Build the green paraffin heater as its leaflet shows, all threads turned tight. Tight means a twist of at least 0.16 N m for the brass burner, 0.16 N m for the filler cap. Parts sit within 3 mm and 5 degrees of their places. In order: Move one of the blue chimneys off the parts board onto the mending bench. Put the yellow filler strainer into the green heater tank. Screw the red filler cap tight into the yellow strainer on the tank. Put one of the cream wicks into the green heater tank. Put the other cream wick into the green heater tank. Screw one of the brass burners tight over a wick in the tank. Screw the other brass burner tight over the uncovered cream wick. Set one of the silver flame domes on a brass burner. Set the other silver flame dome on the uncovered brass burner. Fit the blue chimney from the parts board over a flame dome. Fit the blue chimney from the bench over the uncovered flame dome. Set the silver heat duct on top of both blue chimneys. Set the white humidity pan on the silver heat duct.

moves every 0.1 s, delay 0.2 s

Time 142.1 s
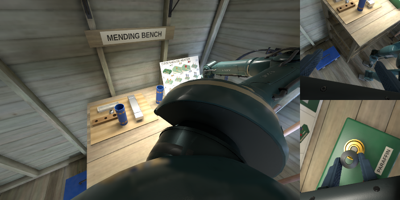C541 R594608400521593531584499446036e596527315 L395559226523573565594502465110e412550129 E443541

R511511506501500500500
R506513503
R503512501
R501510500
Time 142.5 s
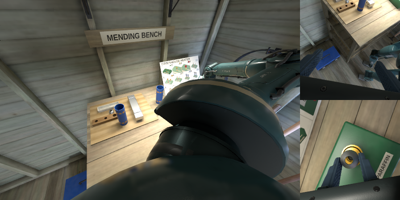C541 R598611402521593531584499446036e595528316 L395559226523573565594502465110e412550129 E443541

R500509500
R500508500
R500505500
R500502500
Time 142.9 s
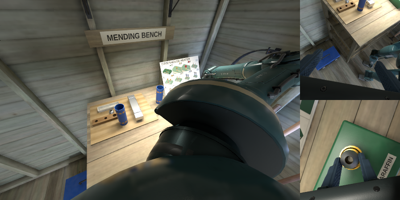C541 R598615402521593531584499446036e595530318 L395559226523573565594502465110e412550129 E443541

hold
hold
R500500500500500500513
hold
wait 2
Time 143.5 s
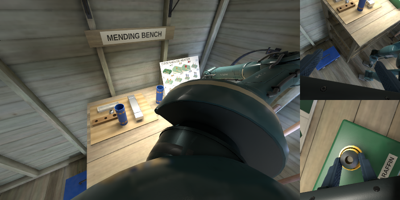C541 R598616402521593532584499446039e595530318 L395559226523573565594502465110e412550129 E443541

hold
hold
R500488500
R498476500
R492472498500498500500e504493491
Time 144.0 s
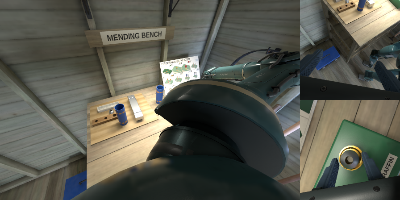C541 R598616402521593531584499446049e595530318 L395559226523573565594502465110e412550129 E443541

R482474497499496500500
R468478496499494500500
R456483495500492500500
R450487493500491500500
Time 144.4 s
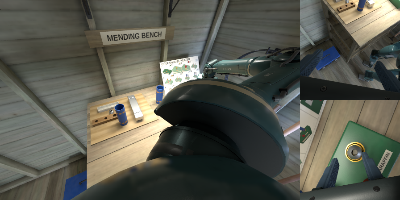C541 R595606401520593532586499448049e596527315 L395559226523573565594502465110e412550129 E443541

R448489492499491501500e498498503
R446492492499490501500e497500506
R446494493499490501503e496502509
R446495493499490500500e493502514
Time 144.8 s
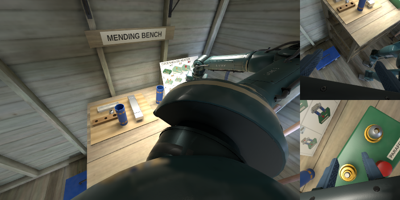C541 R572599398515593533592499461049e595523315 L395559226523573565594502465110e412550129 E443541

R446496493500490500500e492504516
R446497492500490500500
R446497492499490501500
R446499492499490501500
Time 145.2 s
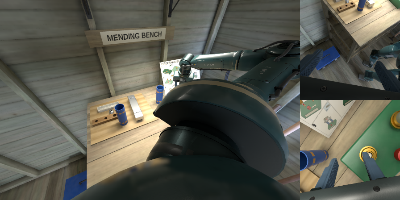C541 R551597394511593534596499473052e593524320 L395559226523573565594502465110e412550129 E443541

R447500492499491500500
R447500492499491500500
R446501492499490500500
R446502492500490500500
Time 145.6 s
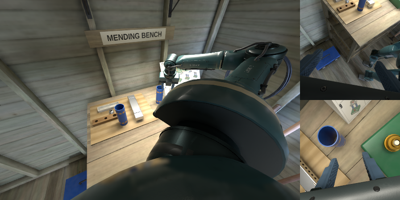C541 R526597390505594534599499489052e586528330 L395559226523573565594502465110e412550129 E443541

R446502492500490500500
R447503492499490501500
R447504492499490501503
R447505492500490500500
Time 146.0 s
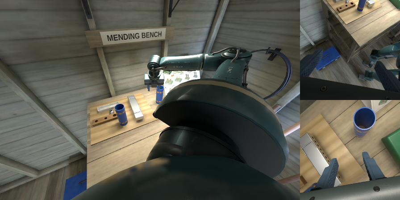C541 R503598386500594534600499504052e575534342 L395559226523573565594502465110e412550129 E443541

R447506492500490500500
R446507492499490500500
R447508492499491500500e458516515
R447509492500491500500e457514512
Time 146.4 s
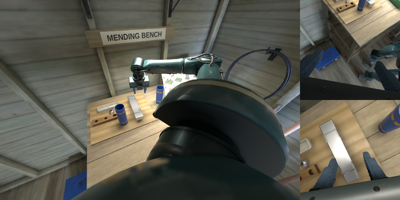C541 R480600382494594532598500518055e560542351 L395559226523573565594502465110e412550129 E443541

R447510492500490501500e456514509
R448514492500490500500e456514506
R449516492500491500500e456513503
R450519492500491500500e455512500
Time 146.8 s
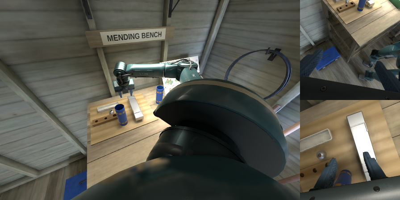C541 R457605379490595530595500532055e541549357 L395559226523573565594502465110e412549129 E443541

R452522492499491500500
R458528494500492501500
R466534494500494501500
R479532496500496500500
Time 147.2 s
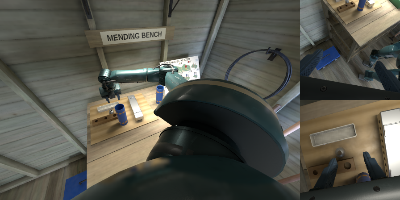C541 R436613375487595528590500544055e521554357 L395559226523573565594502465110e412550129 E443541

R489526498
R496514500
R499505500500499501500
hold
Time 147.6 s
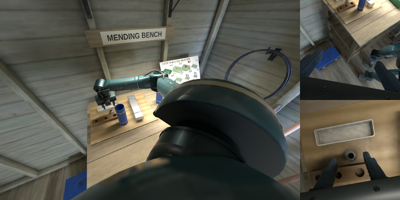C541 R428626373485595527587500549055e511560354 L395559226523573565594502465110e412550129 E443541

R501500500500500500500
R501502500
R500509500
R500518501
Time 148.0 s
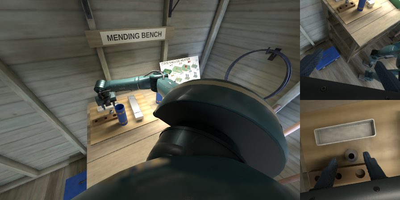C541 R428626373485595527587500549055e511561354 L395559226523573565594502465110e412550129 E443541

R500525500
R501528500
R500525499
R500519500
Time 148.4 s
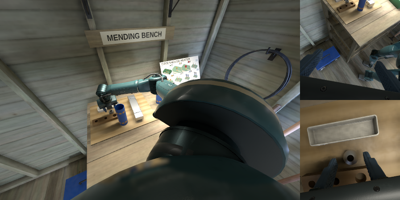C541 R429634373485595527587500549055e510563353 L395559226523573565594502465110e412550129 E443541

R500510500
hold
hold
R500500500500500500474
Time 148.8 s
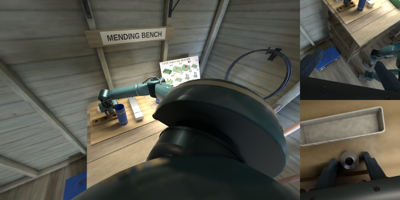C541 R429641373485595527587500549055e509567351 L395559226523573565594502465110e412550129 E443541

hold
hold
hold
hold
hold
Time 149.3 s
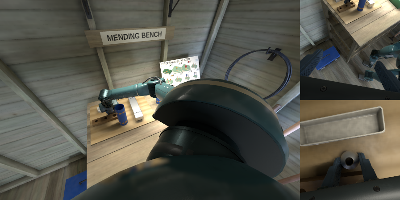C541 R429641373485595527587500549036e509567351 L395559226523573565594502465110e412550129 E443541

hold
R500500500500500500490
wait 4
R500486500
R500472500
R500459500
R503455501
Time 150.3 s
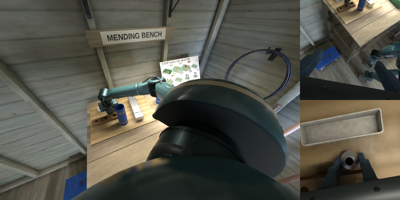C541 R429639373485595527587500549035e509566351 L395559226523573565594502465110e412550129 E443541

R514460502500503500500
R528469503500505500500
R542476504500507500500
R550481505499509500500
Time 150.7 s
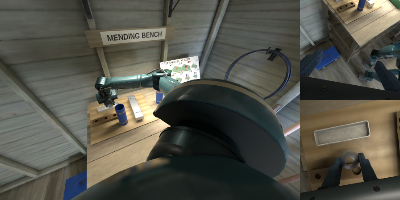C541 R433620374485595528589500547035e514559355 L395559226523573565594502465110e412550129 E443541

R554485506499510499500
R554488506500509499500
R555489506500509500500
R556490506500510500500
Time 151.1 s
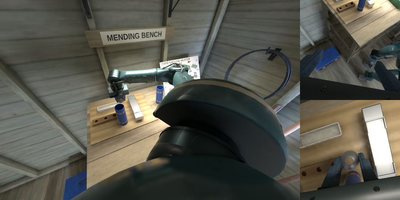C541 R451613376488595529593500537035e532554357 L395559226523573565594502465110e412550129 E443541

R556492505499510499500
R555493505499510499500
R556494506500510500500
R556494506500510500500
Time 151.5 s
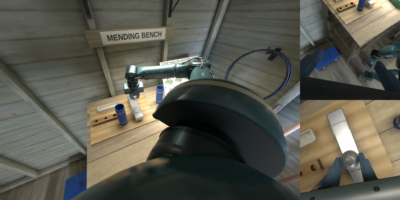C541 R477608379493595530598500522035e553546354 L395559226523573565594502465110e412550129 E443541

R556495505500510500500
R555496505500509500500e536478474
R555497505500509499500e534480472
R556497506500510499500e529483472
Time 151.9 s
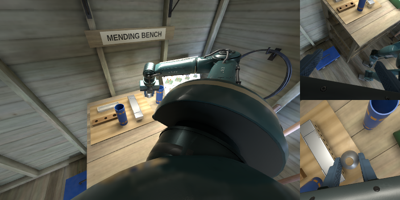C541 R501605382498595531600500507035e571536345 L395559226523573565594502465110e412550129 E443541

R556498505499510500500e527481470
R556499506500510500500
R556500505500510499500
R556501505500510499500
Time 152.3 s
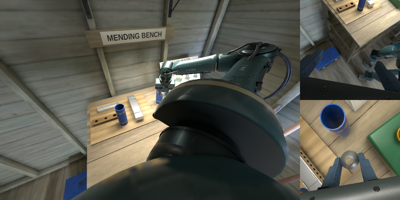C541 R522604384502595531600500495035e584528333 L395559226523573565594502465110e412550129 E443541

R556503506500509500500
R552506505500509500500e511495480
R541509504500507500500
R527510503500505500500
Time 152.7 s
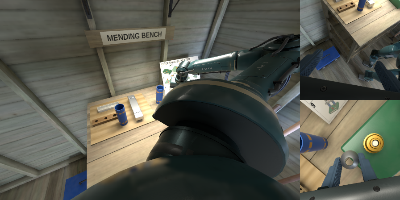C541 R548605387507595531598499479035e591521322 L395559226523573565594502465110e412550129 E443541

R513507501
hold
hold
hold
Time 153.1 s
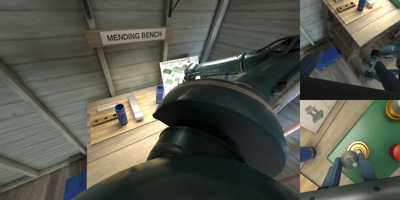C541 R558608388509595530596499473035e593521318 L395559226523573565594502465110e412550129 E443541

R507503501
R514506501
R514510500
R508513500
R503513500
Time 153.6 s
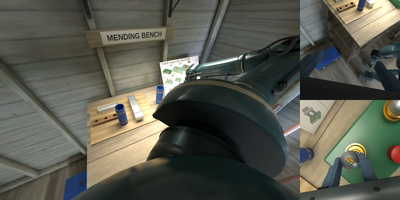C541 R561609388509595530596499473035e593521317 L395559226523573565594502465110e412550129 E443541

R500510500
R499509500
R500509500
R500506500
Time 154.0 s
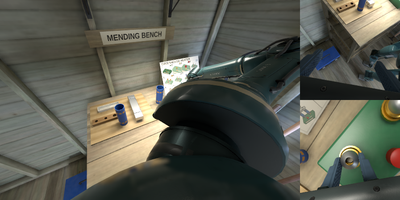C541 R563614388509595530596499473035e593522318 L395559226523573565594502465110e412550129 E443541

hold
hold
R500500500500500500513
hold
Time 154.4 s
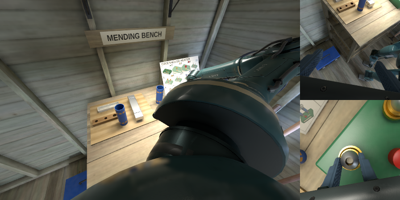C541 R563617388509595530596499473035e592522320 L395559226523573565594502465110e412550129 E443541

R500500500
hold
hold
hold
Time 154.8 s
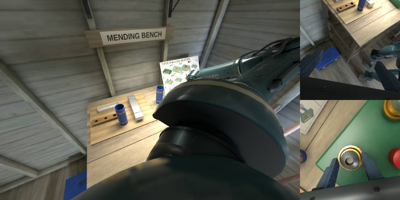C541 R563617388509595530596499473048e592522319 L395559226523573565594502465110e412550129 E443541

R500488500
R499475499
R491468497500498500500
R481469494500494500504e504496490
R467473490500490500500
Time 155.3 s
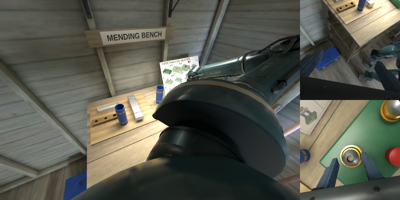C541 R563610388509595530596499473048e593520317 L395559226523573565594502465110e412550129 E443541

R457477488500488500505
R450482486500486500500
R448486485499485500500
R449488484499485500500
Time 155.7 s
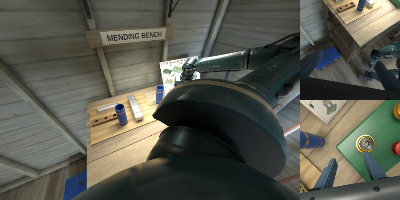C541 R548599384505595531599499488056e594519315 L395559226523573565594502465110e412550129 E443541

R449490484500486500505e490510520
R447491484500485501500e488513523
R447492484500485501503e485514526
R447493484500485500500e480515530
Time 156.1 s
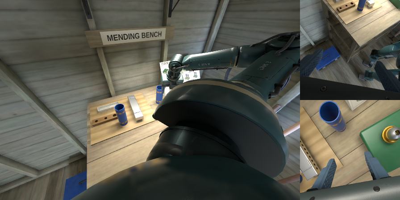C541 R526594376498595531600499510061e590520322 L395559226523573565594502465110e412550129 E443541

R447494484500485500503e476518532
R447496483500485500500
R447496484500485501503
R447497484500485500500
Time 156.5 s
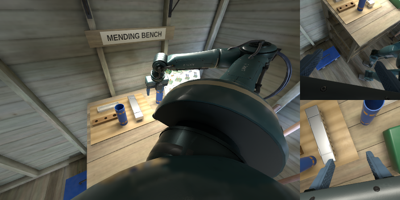C541 R506591370492595530596499529067e582527334 L395559226523573565594502465110e412550129 E443541

R447498484500485500500
R447500483500485500500
R447500483500485501505
R449503484500485500500
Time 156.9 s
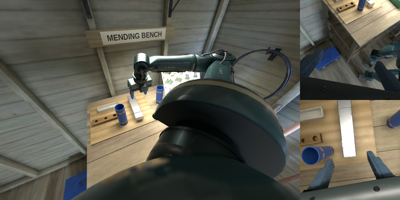C541 R483590363485595527587499549070e567537347 L395559226523573565594502465110e412550129 E443541

R452505485500486500500
R462509488500489500500
R474511492500493501500e478508504
R488508496500496501500
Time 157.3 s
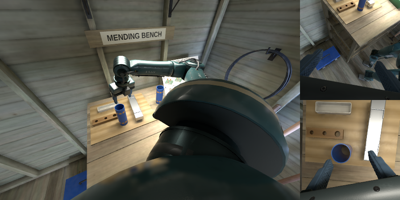C541 R462592356480595523574500567075e547548355 L395559226523573565594502465110e412550129 E443541

hold
hold
hold
hold
R500509500
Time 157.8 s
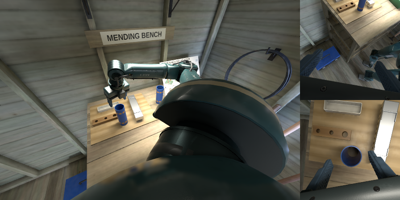C541 R455595353477595521569500572075e541551356 L395559226523573565594502465110e412550129 E443541

R500519500
R500527500
R500530499
R500529499
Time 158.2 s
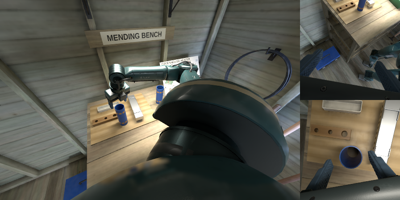C541 R455600353477595521569500572075e541552356 L395559226523573565594502465110e412550129 E443541

R500527500
R500523501
R500519500
R500511499
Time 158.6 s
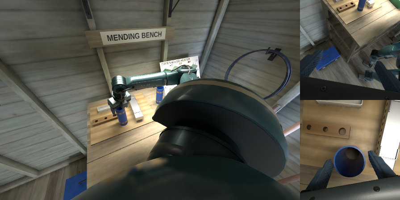C541 R455612353477595521569500572075e541555356 L395559226523573565594502465110e412550129 E443541

hold
hold
R501499500500500500473
hold
R500500500
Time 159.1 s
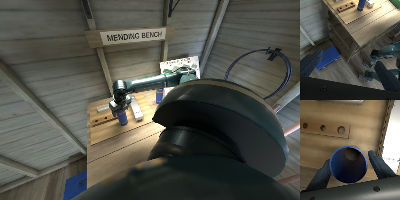C541 R455616353477595521569501572075e541557355 L395559226523573565594502465110e412550129 E443541

hold
hold
hold
hold
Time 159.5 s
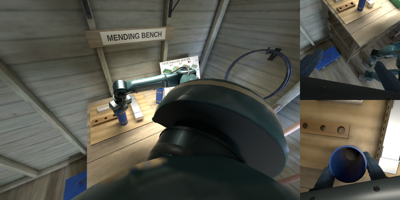C541 R455616353477595521569501572055e541557355 L395559226523573565594502465110e412550129 E443541

R500500500500500500490
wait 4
R500487500
R500474501
R504465502500501500500
R511466504500503500500
R525468509500507500500
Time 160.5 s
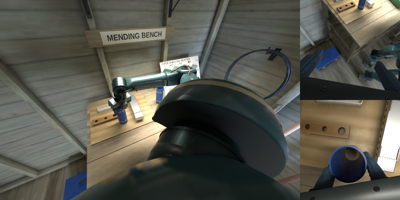C541 R455611353477595521569501572055e542555355 L395559226523573565594502465110e412550129 E443541

R538473513500511500500
R546477515500513500500
R549481516500514500500
R551484517500515499500
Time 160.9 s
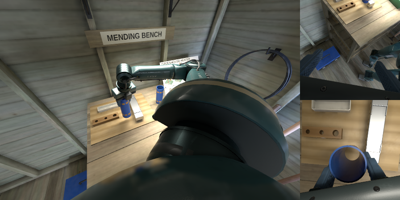C541 R465597357479595523576501565055e551548354 L395559226523573565594502465110e412550129 E443541

R551486517500515499500
R552487517500515500500e541474471
R552488516500515500500
R551488516500514500500
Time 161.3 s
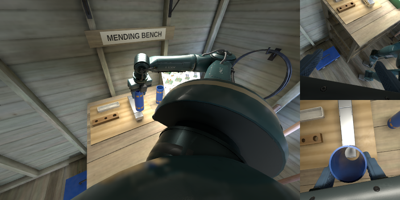C541 R486590364485595527588500547055e569536346 L395559226523573565594502465110e412550129 E443541

R552489517500514500500
R552490517500515500500
R552490517500515499500
R553491517500515499500
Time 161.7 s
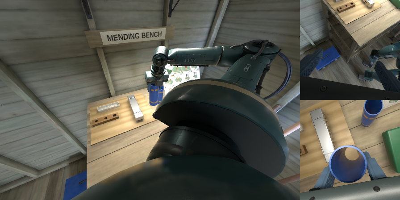C541 R508585372491595530596500528055e585526331 L395559226523573565594502465110e412550129 E443541

R552492516500515500500e515493472
R553492517501515500500e513495474
R553492517501515499500e510495478
R553493517500515499500e507495482
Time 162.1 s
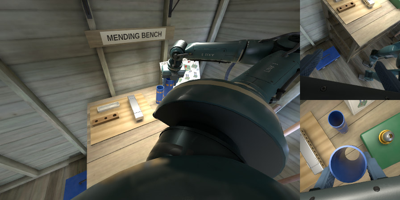C541 R528582378498595531600499508055e593520318 L395559226523573565594502465110e412550129 E443541

R553494517500515500500e506497485
R552495516500515500500e504498489
R553495516500515499500e503498492
R553496516500515499500
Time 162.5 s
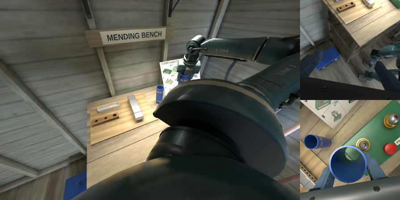C541 R553578387506595531599499483055e596519310 L395559226523573565594502465110e412550129 E443541

R553497517501515500500
R552499516501515500500
R549501515500514499500
R539505512500511499500
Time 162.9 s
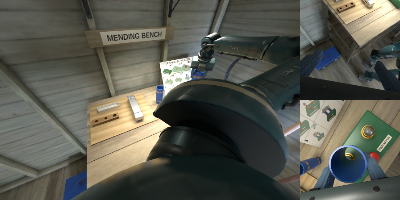C541 R573577393512595529593499465055e597518308 L395559226523573565594502465110e412550129 E443541

R525508508500507499500
R512506504500504500500
hold
hold
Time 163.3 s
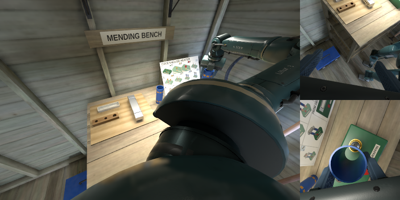C541 R592578399518595527585499448055e596519311 L395559226523573565594502465110e412550129 E443541

hold
R508503503e501506501
R515508506
R513515505
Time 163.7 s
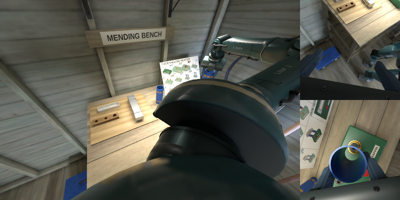C541 R594579400518595526584499446055e596519311 L395559226523573565594502465110e412550129 E443541

R505519503
R501520500501500499500
R500518500
R500514499
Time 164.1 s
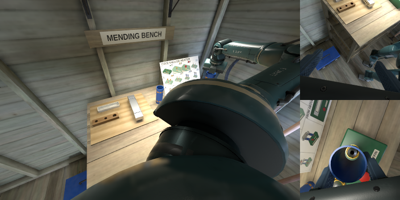C541 R598585402518595526584499446055e596523313 L395559226523573565594502465110e412550129 E443541

R500512500
R500511500
R500511500
hold
